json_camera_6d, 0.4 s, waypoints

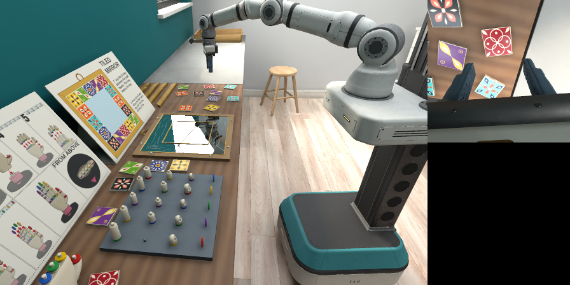R -22 -397 1383, 3 85 53, -16 -52 84, 66. Base. Camera 502, -3 -85 -53
{"arm": {"position": [-0.022, -0.397, 1.383], "rotation": [-0.987, 0.111, -0.117, -0.158, -0.517, 0.842], "gripper": 0.066}, "base": [0.000, 0.000, 0.000]}

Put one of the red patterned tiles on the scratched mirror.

{"arm": {"position": [-0.022, -0.319, 1.429], "rotation": [-0.981, 0.126, -0.146, -0.191, -0.511, 0.838], "gripper": 0.066}, "base": [0.000, 0.000, 0.000]}
